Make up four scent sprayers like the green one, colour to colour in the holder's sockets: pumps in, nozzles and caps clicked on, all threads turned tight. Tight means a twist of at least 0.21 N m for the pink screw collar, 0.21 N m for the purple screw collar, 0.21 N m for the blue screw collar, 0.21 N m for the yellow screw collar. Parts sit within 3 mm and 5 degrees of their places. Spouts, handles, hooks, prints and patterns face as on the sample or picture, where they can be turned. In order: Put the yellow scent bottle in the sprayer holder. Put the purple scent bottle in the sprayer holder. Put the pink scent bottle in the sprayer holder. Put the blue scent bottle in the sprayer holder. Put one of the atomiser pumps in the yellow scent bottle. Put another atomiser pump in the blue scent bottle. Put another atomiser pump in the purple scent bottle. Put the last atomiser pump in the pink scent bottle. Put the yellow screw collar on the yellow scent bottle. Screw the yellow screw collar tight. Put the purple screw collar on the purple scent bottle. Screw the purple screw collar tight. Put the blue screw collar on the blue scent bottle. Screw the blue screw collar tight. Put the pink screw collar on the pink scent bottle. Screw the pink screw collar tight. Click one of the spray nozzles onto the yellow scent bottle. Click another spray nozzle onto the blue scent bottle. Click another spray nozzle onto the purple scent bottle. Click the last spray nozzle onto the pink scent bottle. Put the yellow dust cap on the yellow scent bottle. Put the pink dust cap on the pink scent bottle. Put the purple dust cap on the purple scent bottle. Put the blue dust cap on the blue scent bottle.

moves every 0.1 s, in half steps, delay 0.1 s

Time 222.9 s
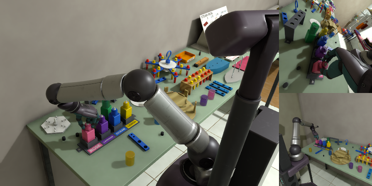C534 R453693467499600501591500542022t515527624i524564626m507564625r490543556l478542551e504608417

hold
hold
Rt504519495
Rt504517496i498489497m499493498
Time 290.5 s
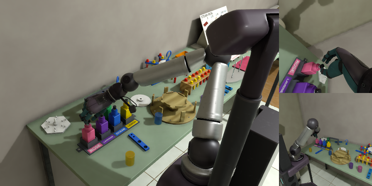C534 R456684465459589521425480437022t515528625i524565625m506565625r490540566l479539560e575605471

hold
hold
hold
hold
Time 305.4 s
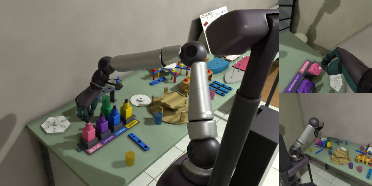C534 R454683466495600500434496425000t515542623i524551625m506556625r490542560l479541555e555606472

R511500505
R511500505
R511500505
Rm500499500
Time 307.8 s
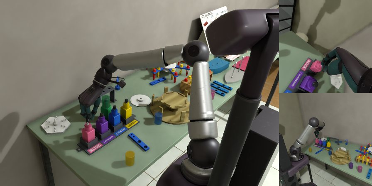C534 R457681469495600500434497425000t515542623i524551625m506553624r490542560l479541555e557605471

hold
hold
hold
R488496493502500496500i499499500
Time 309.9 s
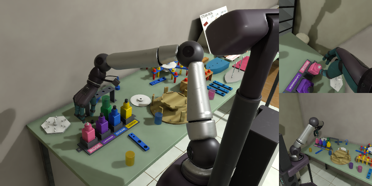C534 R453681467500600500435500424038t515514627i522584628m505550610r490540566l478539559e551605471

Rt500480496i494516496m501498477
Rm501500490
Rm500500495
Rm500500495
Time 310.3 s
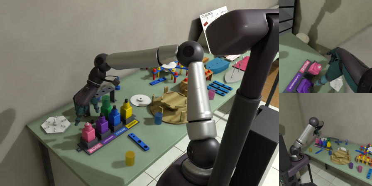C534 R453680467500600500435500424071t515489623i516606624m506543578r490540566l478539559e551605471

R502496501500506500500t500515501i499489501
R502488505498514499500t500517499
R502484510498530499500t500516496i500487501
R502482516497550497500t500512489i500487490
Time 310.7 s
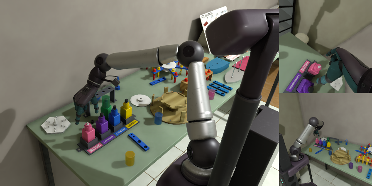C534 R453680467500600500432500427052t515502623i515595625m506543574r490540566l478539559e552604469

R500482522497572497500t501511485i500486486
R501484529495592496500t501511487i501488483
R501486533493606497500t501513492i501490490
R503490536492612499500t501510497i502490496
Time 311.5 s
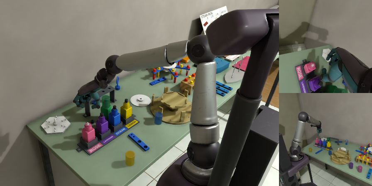C534 R453677476499600491403501522018t517524606i517569608m506543574r490540566l478539559e554588441

R502492531495604507500t500503500
R503494529495600507500t500501499i500498499l501500500
R503494529497598507500t500502500i500499500
R503494529498602506500t500501500i500498500
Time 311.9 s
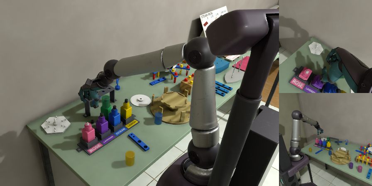C534 R453676482490599490436501577015t517525606i517567607m506543574r490540566l479539560e548586429

R502496531500608506500i500500501e447510467
R501498533500614506500t500501500
R501498535501616507500i500501500
R501498535503616508500
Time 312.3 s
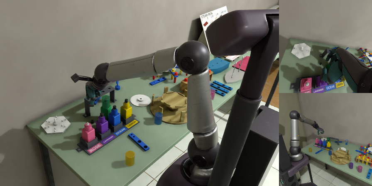C534 R453676486483598495483502599014t517526606i517567608m506543574r490540566l479539559e539588425

R501498533506616507500
R502500531506616507500
R500504530506616507500
R498510530507616505500
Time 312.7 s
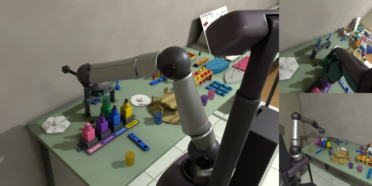C534 R452676492480597510546501589014t517526606i517568608m506543574r490540566l479539559e524594424

R498520530507616505500
R497534527507612503500
R497548527507608503500
R497570527508600501500
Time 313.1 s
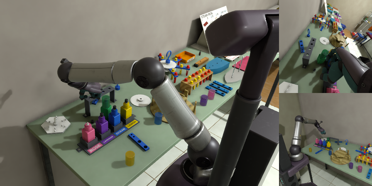C534 R452679498488596524590500543014t517526606i517568608m506543574r490540566l479539559e506609429

R500592526508590501500
R500614520506572500500e436614565
R503626514504550500500
R503620508502530501500
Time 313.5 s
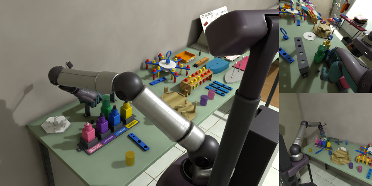C534 R452694502502595531600500496014t517526606i517568608m506543574r490540566l479539559e494627439

R503608503
R502584501
R502562501
R502536501
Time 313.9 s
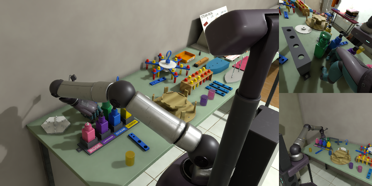C534 R452713503504595531599500486014t517526606i517568608m506543574r490540566l479539559e490635442

hold
hold
hold
hold
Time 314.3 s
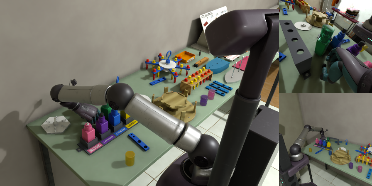C534 R452715503504595531599500487014t517526606i517568608m506543574r490540566l479539559e490636442

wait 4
R504498502
hold
hold
R506506500
R507516499
R505526498
R503530499
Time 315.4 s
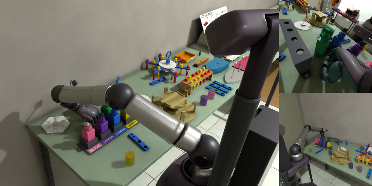C534 R452718503504595531599500487014t517526606i517568608m506543574r490540566l479539559e490637442

R503528499
R503520499
R504512500
hold
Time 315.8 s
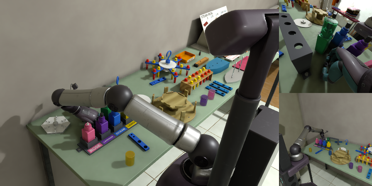C534 R452721503504595531599500487014t517526606i517568608m506543574r490540566l479539559e489638442

R502500501
R502498501
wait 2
Rt501505500i501495500
hold
Ri501495500
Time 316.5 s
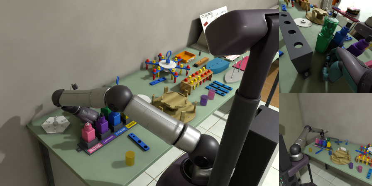C534 R452721503504595531599500487011t517528606i518566608m506543574r490540566l479539559e489639442

Ri500495500
Rt500501500i500495500
Rt500501500i500495500
Rt500503500i501495500
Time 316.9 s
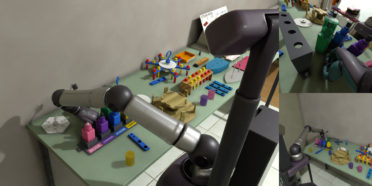C534 R452721503504595531599500487005t518531606i518559608m506543574r490540566l479539559e489639442

Rt500500499i500499499
Rt500503498i500497497m500500498r500500498l500500498
Ri500497497m500500497r500500497
Rt501504499i501496499m500500497l500500497
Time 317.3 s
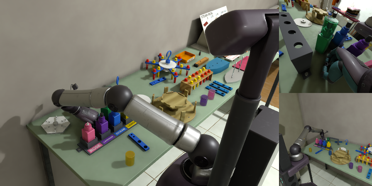C534 R452721503504595531599500487004t518532606i518559607m506543573r490540565l479539559e489639442

Rm500500497r500500497
R503494499i501495498m500500497r500500497l501500498
R503488499m500500497l501501498
R502482501m500500497r500500497l500501498
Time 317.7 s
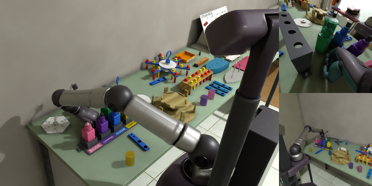C534 R452721503504595531599500487003t518533606i519559608m506543569r491540561l479539556e489638442

R502482501
R502484501m500500497r499501498l500500498
hold
hold
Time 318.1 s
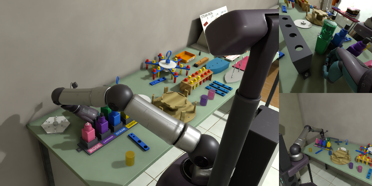C534 R452718503504595531599500487003t518533607i518559608m506543566r490541559l479540554e489637442

Rm500501499r500501499l500501499
hold
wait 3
R504484500
R504466500
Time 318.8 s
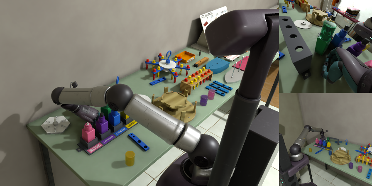C534 R452717503504595531599500487004t518533607i518559608m506544564r490542558l478541552e490637442

R506436496497496501500
R509412493493492501500
R514394486488486502500
R523390481482480501500
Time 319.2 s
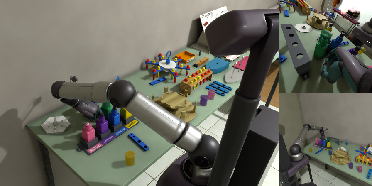C534 R453706502502596528600500490004t518533607i518559608m506544564r490542558l478541552e493629440

R531396472476472501500
R539406464470464498500e560414486
R544420456463456495500
R549434449459450494500
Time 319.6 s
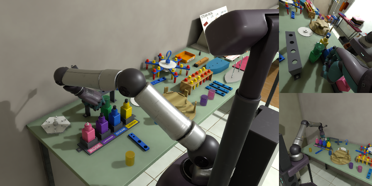C534 R458690496499599513600500509004t518533607i518559608m506544564r490542558l478541552e502615437

R552450443454446490500
R553464440453442487500
R553478440453440483500
R554488438453438478500
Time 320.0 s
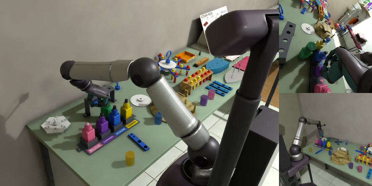C534 R466684486505599488592500540004t518533607i518559608m506544564r490542558l478541552e511605435

R554498438455438473500
R553506435458440470500
R551516435462440467500
R549526434465440464500
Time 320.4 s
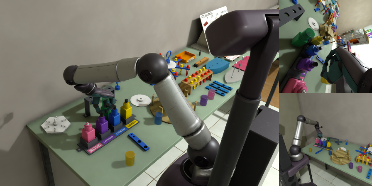C534 R475684475528592471573500568004t518533607i518559608m506544564r490542558l478541552e516601432

R546540437468442463500
R545554439472446462500
R541572443478452465500
R536586450483458469500
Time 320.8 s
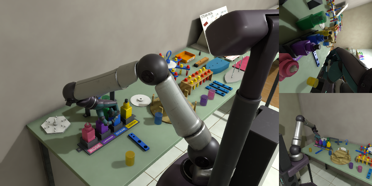C534 R483692464555578470548500588004t518533607i518559608m506544564r490542558l478541552e514602430

R529600460487466475500e454536501
R524606469491474479500e448546505
R517606479495482487500
R512596488497488492500
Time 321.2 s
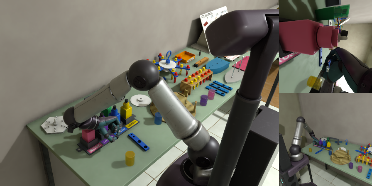C534 R488708459569568476533500594004t518533607i518559608m506544564r490542558l478541552e506608430

R508576492
R505556498
R503532499
hold
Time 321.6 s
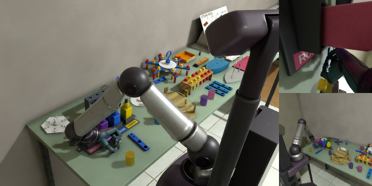C534 R488719458571566477530500595004t518533607i518559608m506544564r490542558l478541552e501614430

hold
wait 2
Rt499501499i500498499
Rt500500499i500499500
Rt500498500i500502500
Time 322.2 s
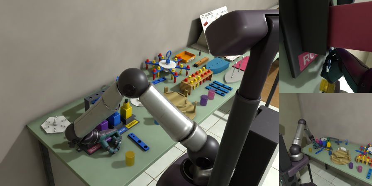C534 R488719458571567477530500595004t518533607i518559608m506544564r490542558l478541552e500614431

Rt501495501i500504500
Rt500491500i499510499m500500502r500500502l500500502
Rt499492500m500499506r500499504l500500503
Rt499497499m500499507l500500503
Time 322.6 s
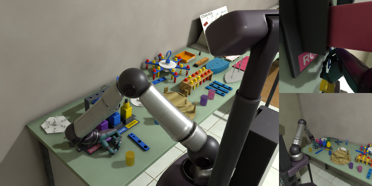C534 R488719458571567477530500595014t518526607i518565608m506544565r490542559l478541553e500614431

Ri500501500m500500506r500500504l501498505
Rm500500504r500501503l501498503
Rm500500503r500500502l501499503
Rr500500502
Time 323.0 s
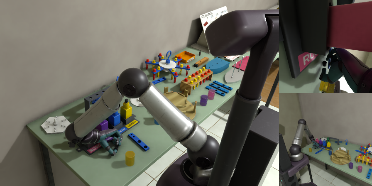C534 R488719458571567477530500595016t518525606i517568608m506543573r490541564l479539558e500614431

Rl500500501
Rr500499501
Rr500499501
hold
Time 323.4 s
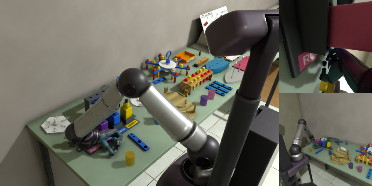C534 R488719458571567477530500595016t518525606i517568608m506543574r490541565l479539559e500614431

hold
R502492501
R502482501
R502472501
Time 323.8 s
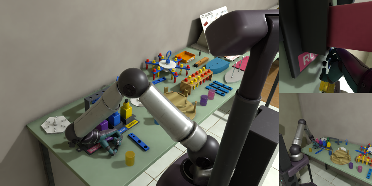C534 R488719458571567477530500595016t518525606i517568608m506543574r490540566l479539559e501614430

R504466500
R504470500
R503476499
R502486501
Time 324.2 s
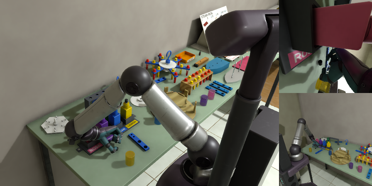C534 R488713458571567477530500595016t518525606i517568608m506543574r490540566l479539559e503611430

hold
R502496501
hold
hold
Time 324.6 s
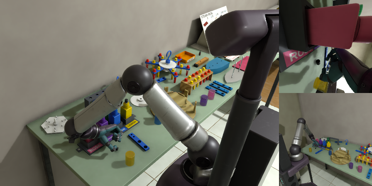C534 R488713458571567477530500595016t518525606i517568608m506543574r490540566l479539559e504611430

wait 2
R502488501502500505500t500501500i500498499
R503478499505500513500t499504499i500496498m500500497r500500498l500500498
R503468499510500532500t500501500i500499500m500501500r499500500l501500500
R503468499516502554500i500501501m500500501r500500501l500500501
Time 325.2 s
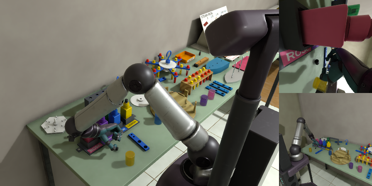C534 R488710458567572479530500595012t517527605i518566607m506543572r490540565l479539558e507607428

R504472500524502577500t500499501
R504480500531502593500
R505490498535502599500
R503502497532502596500
